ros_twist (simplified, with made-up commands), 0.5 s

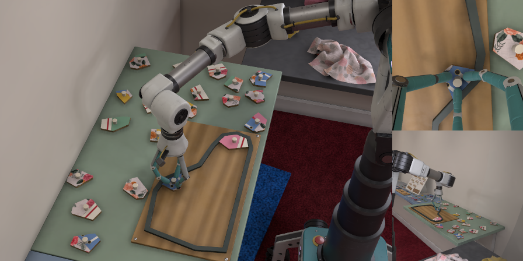R 580 81 30, 0 0 -100, 72 -70 0, 23, tips 0 -17 199, 15 8 199, -16 9 199. Base. Camera 378 1156 1420, 9 -67 -73, -99 -13 1

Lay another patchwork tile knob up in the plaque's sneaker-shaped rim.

twist: {linear: {x: 0.003, y: -0.008, z: 0.048}, angular: {x: 0.00, y: 0.00, z: 0.00}}
gripper: {position: 0.029}
thumb: {thumb_x: 0.000, thumb_y: -0.006, thumb_z: 0.000}
index: {index_x: 0.006, index_y: 0.004, index_z: 0.000}
middle: {middle_x: -0.003, middle_y: 0.001, middle_z: 0.000}
cmd_vel: {linear: {x: 0.000, y: 0.000}, angular: {z: 0.000}}
